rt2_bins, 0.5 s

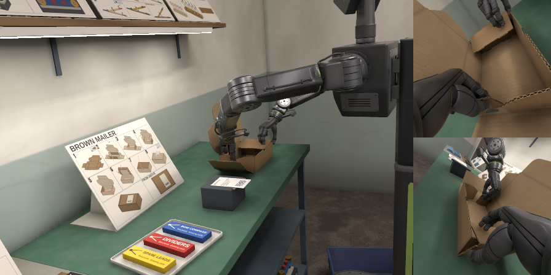R 481 -110 70, -4 24 -97, 41 89 21, 49, tips 13 11 105, 19 73 106, 6 72 105, -8 35 53, -18 33 48. L 547 113 52, 0 0 -100, -51 86 0, 0, tips 10 -34 104, 20 -41 105, 6 -45 105, -9 -36 47, -18 -35 43. Base. Camera -210 1387 517, 55 -80 -24, -83 -54 -9

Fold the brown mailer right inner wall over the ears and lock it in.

0 135 134 125 136 126 186 122 128 136 127 127 123 128 128 125 127 128 127 129 128 128 129 128 128 128 128 128 128 254 128 128 128 128 128 128 128 128 128 128 128 128 128 128 128 128 128 128
